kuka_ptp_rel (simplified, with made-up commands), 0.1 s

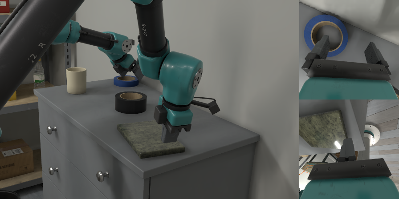R joints 0 27 121 -16 26 41, 538 -272 917, 12 23 -97, -45 -85 -26, 0. L joints -1 71 37 -19 35 5, 966 256 909, 63 -10 -77, -6 -99 8, 94. Camera -162 -776 1299, 73 60 -31, 64 -76 4

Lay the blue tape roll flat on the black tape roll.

L: PTP_REL {A1 0.07, A2 0.23, A3 0.32, A4 -0.21, A5 -0.54, A6 0.22}
